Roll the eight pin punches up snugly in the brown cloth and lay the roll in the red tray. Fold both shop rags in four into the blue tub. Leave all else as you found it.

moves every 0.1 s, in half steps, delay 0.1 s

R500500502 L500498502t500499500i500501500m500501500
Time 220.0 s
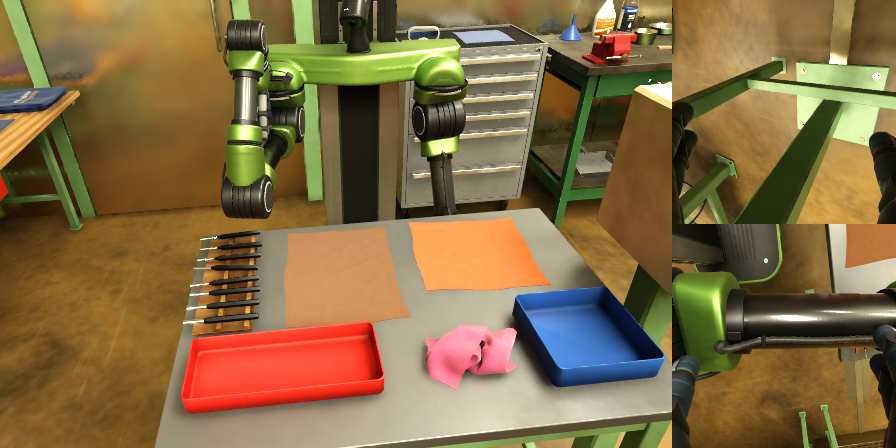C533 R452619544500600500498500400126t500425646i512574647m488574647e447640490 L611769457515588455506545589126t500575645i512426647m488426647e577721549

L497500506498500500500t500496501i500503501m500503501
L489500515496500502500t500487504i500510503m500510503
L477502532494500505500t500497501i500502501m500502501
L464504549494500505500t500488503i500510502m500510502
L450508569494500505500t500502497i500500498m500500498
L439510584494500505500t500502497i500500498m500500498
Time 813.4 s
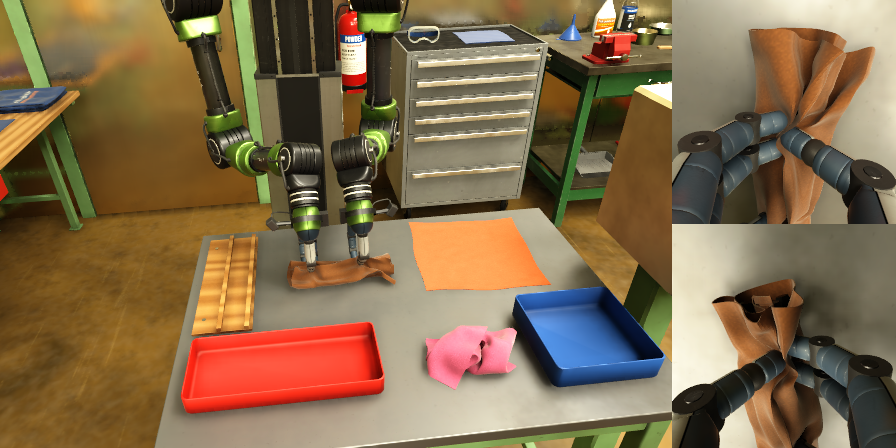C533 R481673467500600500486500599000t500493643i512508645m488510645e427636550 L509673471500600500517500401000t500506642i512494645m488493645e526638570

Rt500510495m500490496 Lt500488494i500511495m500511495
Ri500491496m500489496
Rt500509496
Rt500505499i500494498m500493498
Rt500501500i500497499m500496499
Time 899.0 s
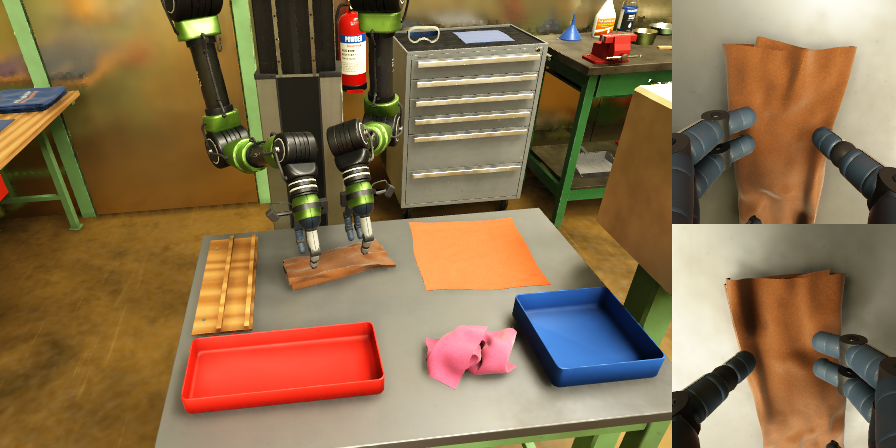C533 R481668470500600500470500595044t500469645i512530646m488530647e425637552 L509668481500600500530500405044t500531646i512470647m488470647e529638577

Rt500496500 L496500502500498500500t500504500i500496500
R498500504500498500500t500494500i500505500m500506500 Lt500505500i500494500m500495500
Rt500496500m500504500 Lt500504500i500496500m500496500
Rt500495500i500506500m500506500 L498500502t500505500i500494500m500494500
R500500504m500504500 L496500504500498500500t500504500i500496500
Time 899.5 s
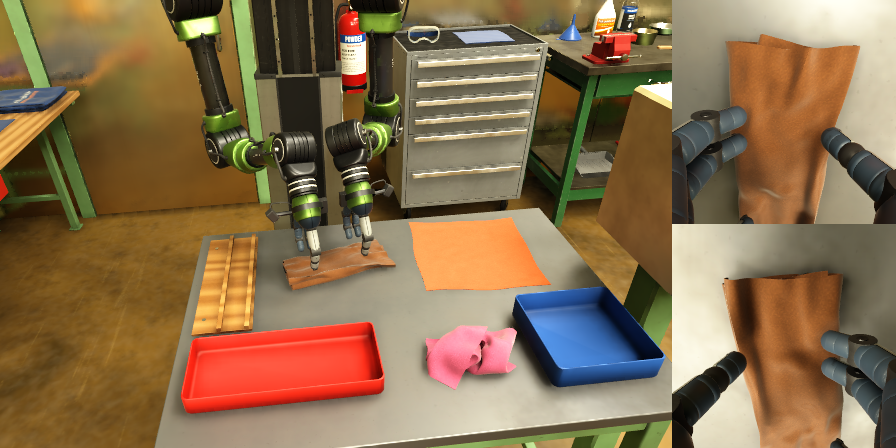C533 R481668471500600500469500595057t500462645i512536646m488537647e425637552 L509668482500600500531500405057t500538646i512463647m488464647e529638577

R500500504500498500500t500495500i500506500m500506500 Lt500506500i500494500m500494500
Rt500496500m500504500 Lt500504500i500496500
R498500504t500494500i500505500m500505500 L496500502t500505500i500495500m500495500
R498500504 L496500502502498500500t500504500m500496500
R498500504502498500500t500495500i500505500m500505500 Lt500505500i500495500m500495500
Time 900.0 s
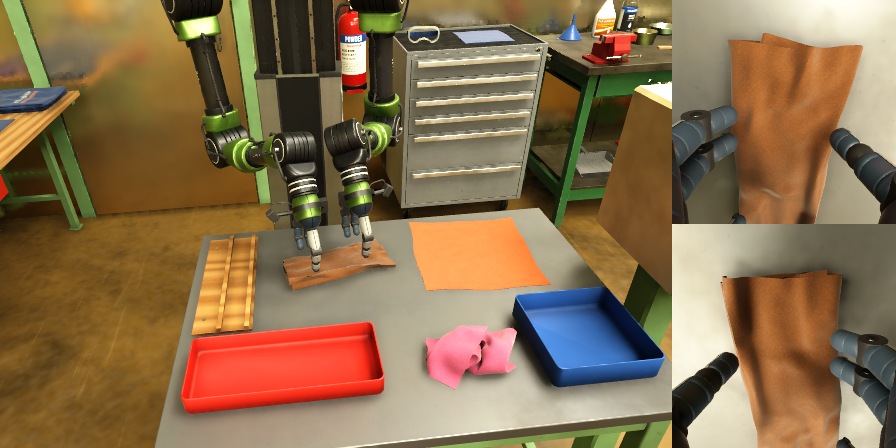C533 R481668471500600500468500595071t500455645i512543646m488543647e425637553 L508668482500600500532500405071t500545646i512457647m488457647e529638577

Ri500504500m500504500 L498500502t500504500i500496500
R498500504t500495500i500506500m500506500 L498500502t500505500i500494500m500495500
L498500502500498500500t500504500m500496500
R498500504500498500500t500494500i500506500m500506500 Lt500505500i500494500m500494500
Rt500496500i500504500 L498500502t500504500
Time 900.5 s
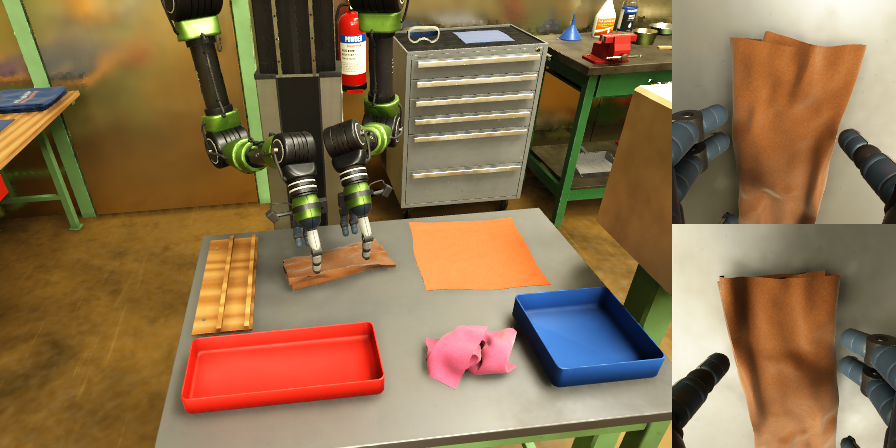C533 R481668471500600501467499594085t500449646i512550646m488550647e425637553 L508668482500600501533501406085t500551646i512450647m488450647e529638576

Rt500495500i500505500m500505500 L498500502t500505500i500495500m500494500
L498500502500498500500t500504500
Rt500495500i500505500m500505500 Lt500505500i500495500m500495500
R500500504500498500500t500496500 Lt500504500
Rt500494500i500506500m500505500 Lt500506500i500495500m500495500
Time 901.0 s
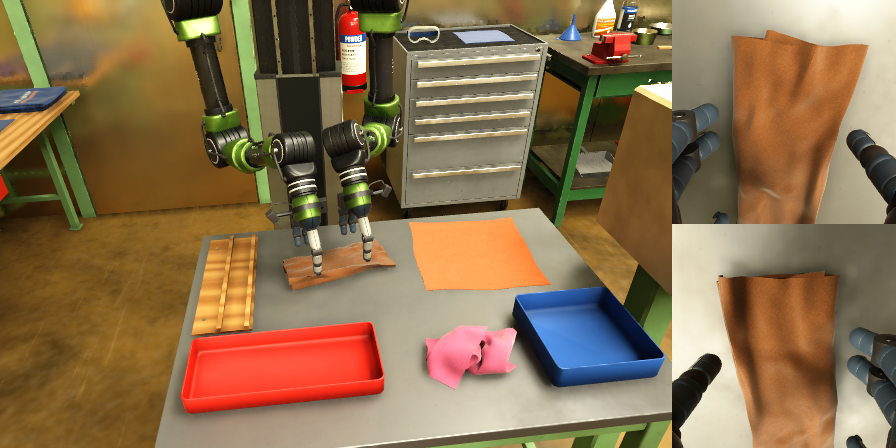C533 R481668472500600501466499594098t500442646i512557647m488557647e425637553 L508668482500600501534501406098t500558646i512443647m488443647e529638576

Rt500496500i500504500 L498500502500498502500
R498498502
hold
hold
hold
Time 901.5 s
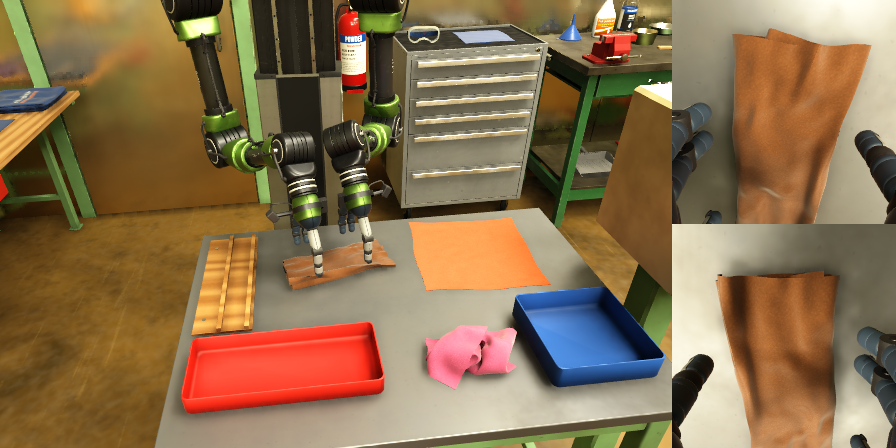C533 R481668472500600502466498594108t500436646i512562647m488562647e425637553 L508668482499600501535502406109t500564646i512438647m488438647e529638576

R500504502 L498502502
R500510500m500501500 L498508502500500498500i500499500m500499500
R500520500498500500500t500504501i500497501m500498500 L498518502t500496501i500502500m500502500
R500526500t500501500i500499500m500499500 L500526502498500498500t500501500i500499500m500499500
R500528500t500503500i500497500m500499500 L500528502t500496500i500502500m500502500
R500528500t500500499i500500499 L498528502t500502499i500499499m500499499
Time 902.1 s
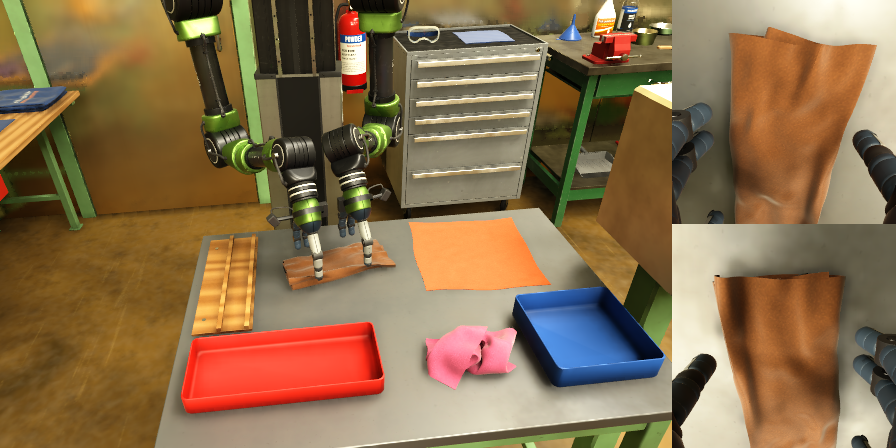C533 R481672471500600501465499594105t500438646i512560647m488561647e424637553 L508671482500600501535501406108t500563646i512438647m488438647e529638577

R500524502t500503500i500498500m500498500 L498524502t500498500i500502500m500502500
R500522502t500499500i500501500m500501500 L498522502t500501500i500499500m500499500
R498518502t500499500m500500499 L500518502i500499500
R498516502t500499500i500501500m500499500 L500516502i500501500m500501500
R498512502i500499500 L500510502t500496500i500504500m500504500
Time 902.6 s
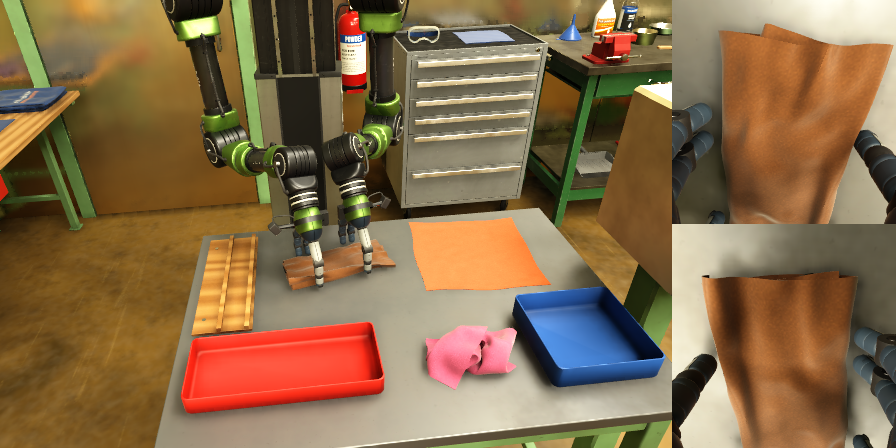C533 R481676471500600501466499594104t500439646i512560647m488560647e424637554 L508676482500600501535501406107t500563646i512439647m488438647e529637578

Ri500499500 L500508502t500499500i500500499m500501500
R500504502 Li500499500
hold
hold
Rt500503500i500498500m500498500
Ri500497500 Lt500497500i500503500m500502500
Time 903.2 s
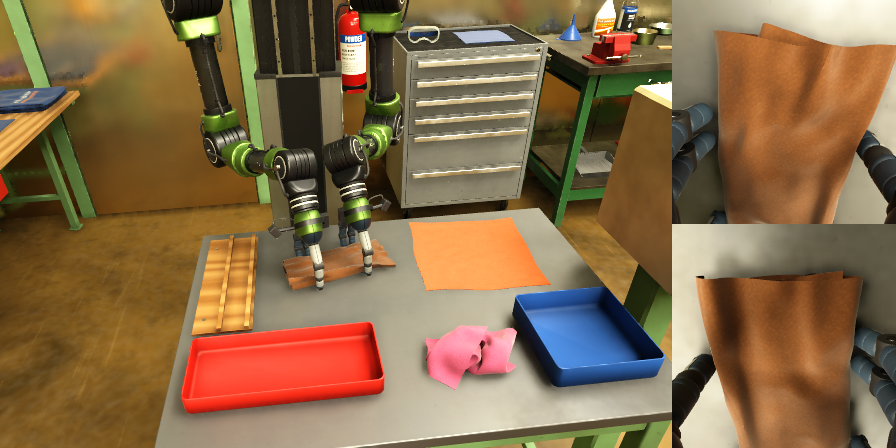C533 R481678471500600501466499594101t500440646i512559647m488558647e423637555 L508678482500600501535501406105t500561646i512439647m488439647e530637579

Rt500502500i500498500 Lt500498500i500502500
Rt500503500i500497500m500498500 Lt500497500i500503500m500502500
Rt500508501i500494501m500494501 Lt500501500i500500499m500499500
Rt500511501i500492501m500492501 Lt500501500i500500499m500500499
Rt500510500i500492500m500492500 Lt500499500i500502500m500503500
Ri500494500 Lt500497500i500503501m500502500
R498500502i500496499m500495499 Lt500498499i500502500m500502500
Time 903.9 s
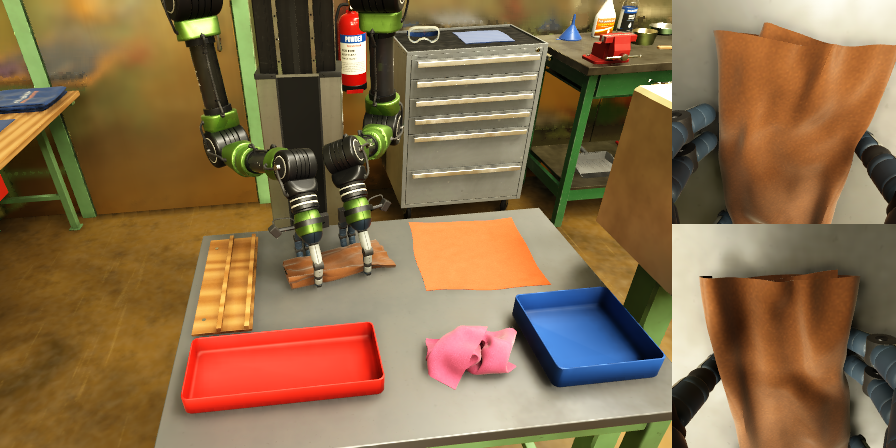C533 R481678471500600501466499594083t500451646i512550647m488551648e423637555 L508678482500600501535500406101t500560646i512442646m488442646e530637579

Rt500503500i500496500m500495500 Lt500497500i500504500m500503500
Rm500496500 Lt500493501i500508501m500508501
Ri500498500 Lt500492501i500509501m500508501
hold
Rt500499500i500501500m500500499 Li500503500m500503500
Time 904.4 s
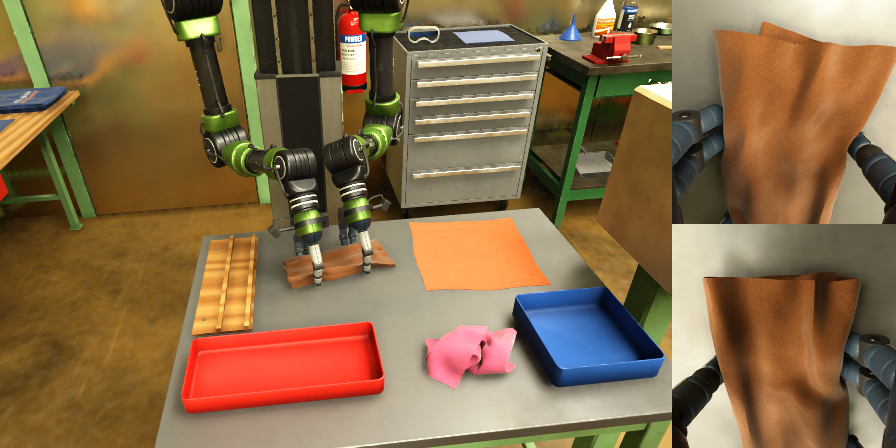C533 R481678471500600501465499594075t500454646i512545647m488547647e423637555 L508678482500600501535500406086t500553646i512450647m488449647e530637579

Rt500495500i500506500m500503500 Lm500502499
Rt500492500i500508500m500506500 Lt500499499
hold
Rt500494499i500504500 Li500501499
Rt500498500i500500499m500500499 Lt500499500m500501500
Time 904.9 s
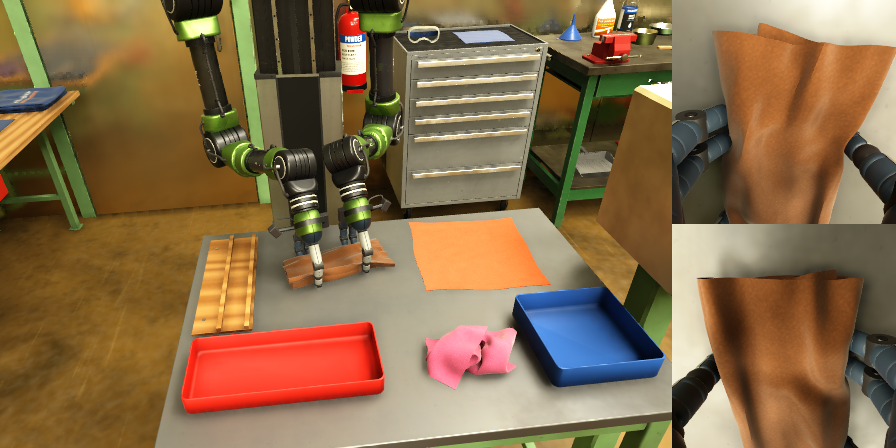C533 R481678471500600501466499594087t500447646i512551647m488552647e423637555 L508678482500600501535500406080t500550646i512453647m488452647e530637579

Rt500504500i500497500m500496500 Lt500500501i500499500m500499500
Rt500510500i500493500m500493500 Lt500502500i500496500m500497500
Rt500513500i500491501m500491501 Lt500503500i500495500m500496500
Rt500499500i500502500m500502500 Li500496500m500496500
Rt500494500 Li500497500
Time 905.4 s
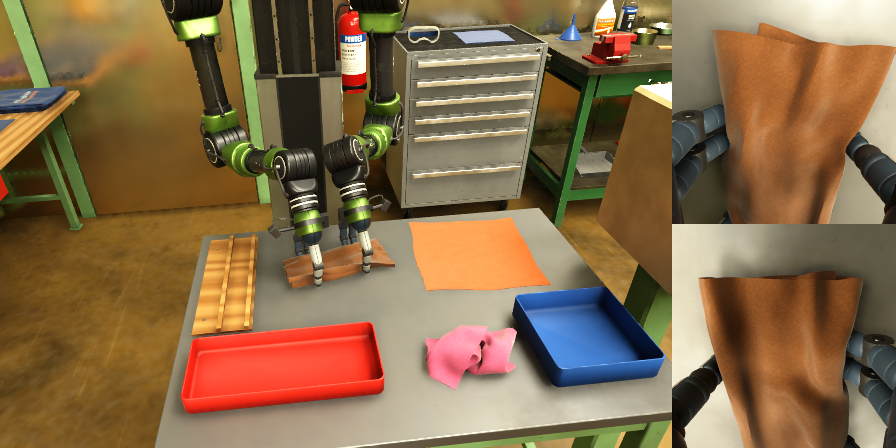C533 R481678471500600501466499594076t500454646i512546647m488547647e423637555 L508678482500600501535500406084t500552646i512451647m488450647e530637579

Rt500492499m500505499
Rt500497500m500502500
Rt500501500i500500499m500499500
Rt500505500i500497500m500496500 Lt500496500i500504500m500504500
Rt500502500i500498500m500498500 Lt500491500i500507500m500507500
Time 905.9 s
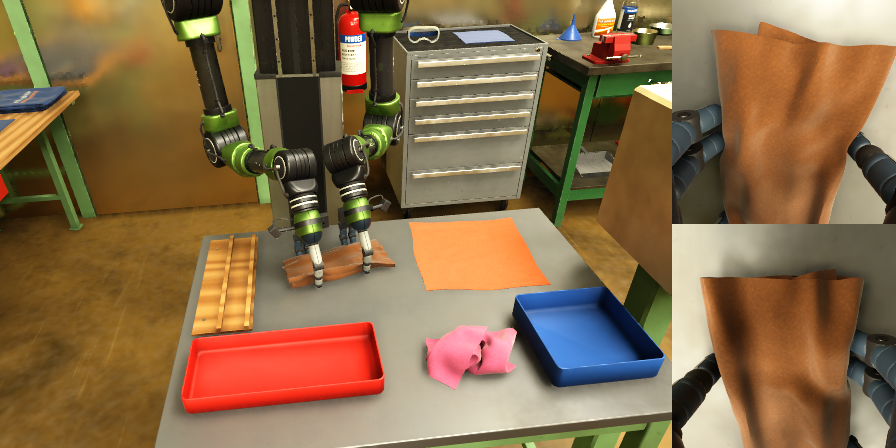C533 R481678471500600501466499594086t500448646i512550647m488551646e423637555 L508678482500600501535501406088t500553646i512448647m488448647e530637579

Rt500504500i500496500m500496500 Lt500488500i500510500m500510500
Rt500501500i500499500m500499500 Lt500488499i500510500m500510500
Rt500505500i500497500m500496500 Lt500490499i500508500m500508500
Rt500510500i500493500m500492500 L498500502i500507500m500506500
Rt500513499i500491500m500489500 Lt500495500i500506500
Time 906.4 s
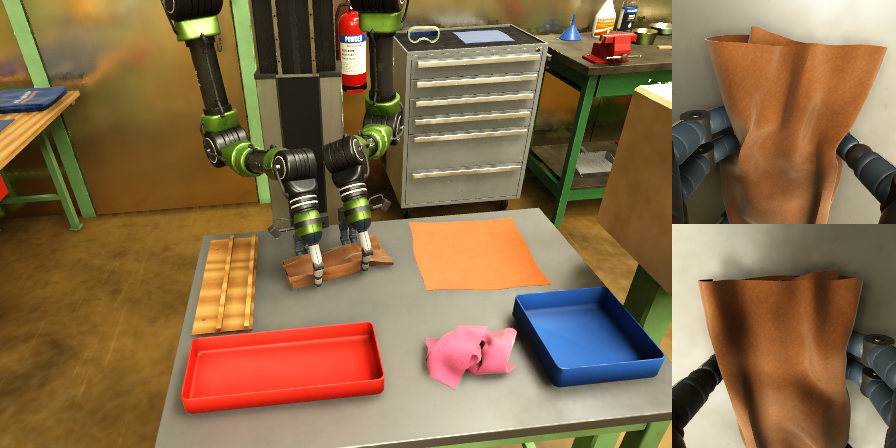C533 R481678471500600501465499594080t500451645i512547646m488549646e423637555 L508678482500600500535500406068t500543645i512457647m488458647e530637579

Rm500489500 L498500502t500496500i500505500m500503500
Rt500508500 Lt500496500i500504500
Rt500506500i500496500m500492500 Lt500496500m500502500
Rt500504500i500497500m500493500 Lt500496500
Rt500503500i500498500m500494500 Lt500496500i500504500
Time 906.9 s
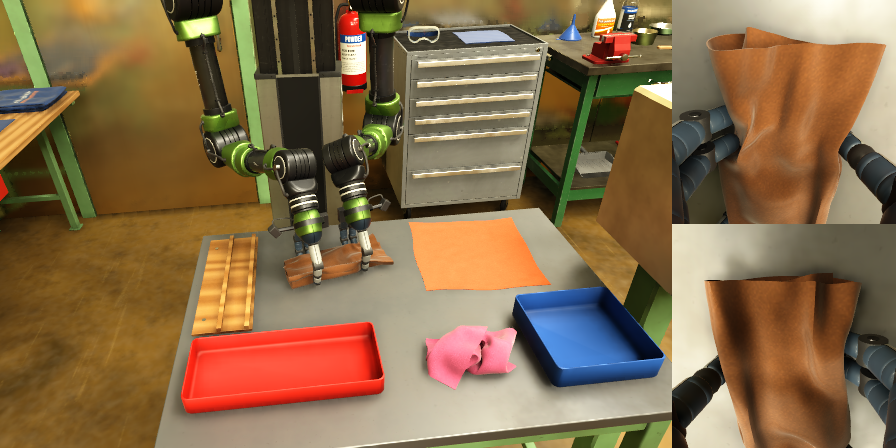C533 R481678471500600501466499594073t500455645i512543647m488547647e423637555 L508677482500600500535500406070t500545645i512456647m488458647e530637579

Ri500499500 Li500503500m500502500
Rt500502500m500495500 Lt500497500m500501500
hold
Rt500502500
hold
